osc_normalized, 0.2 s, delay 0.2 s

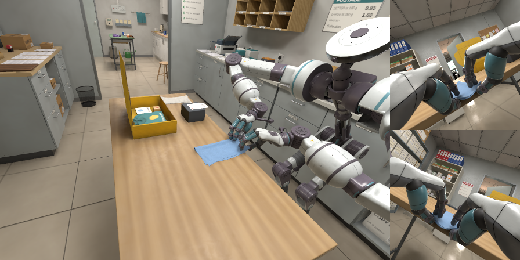R 639 -95 14, 61 31 -73, 73 16 67, 12, tips 22 41 153, 30 73 154, 6 75 154. L 643 -18 14, 62 -29 -73, -72 15 -67, 9, tips 22 -43 153, 30 -71 154, 6 -74 154. Base. Camera 1177 534 525, -37 -77 -52, -92 39 7

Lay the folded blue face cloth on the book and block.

[-0.003, 0.000, -0.002, -0.004, 0.013, 0.000, 1.00, 0.001, 0.021, 0.001, 0.000, -0.025, 0.001, 0.000, -0.022, 0.000, -0.002, -0.004, -0.002, 0.006, 0.010, 0.000, 0.99, 0.000, -0.017, -0.001, 0.000, 0.024, 0.000, 0.000, 0.019, 0.000, 0.000, 0.000, 0.000]
